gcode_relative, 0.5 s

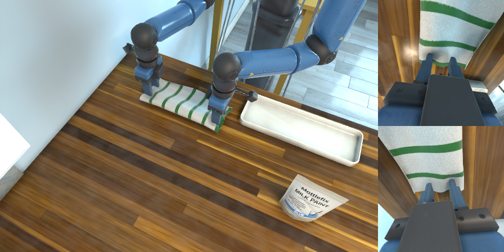R 380 -194 32, 0 0 -100, 99 17 0, 36. L 336 61 32, -1 0 -100, -99 -16 1, 36. Base. Camera 835 305 797, -44 -33 -84, -60 80 1

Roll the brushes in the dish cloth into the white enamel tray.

T1 G91 G1 X0.4 Y-0.2 Z-14.8
T2 G91 G1 X0.0 Y-0.5 Z-14.6
